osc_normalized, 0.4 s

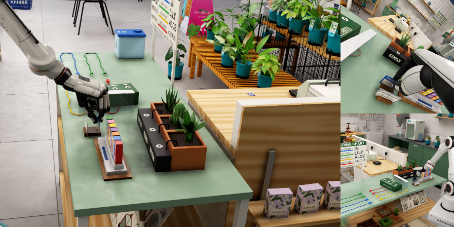R 558 -318 62, 19 -9 -98, 89 -40 21, 0, tips 21 57 176, 23 74 178, 9 62 97, -14 57 87, -30 57 78. Base. Camera -108 -1657 773, 54 73 -41, 82 -56 7

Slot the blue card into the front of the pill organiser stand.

[-0.224, -0.364, 0.177, -0.118, -0.038, -0.044, 1.00, 0.000, 0.000, 0.000, 0.000, 0.000, 0.000, 0.000, 0.001, -0.039, 0.001, 0.007, -0.027, -0.006, 0.009, -0.025, 0.000, 0.000, 0.000]
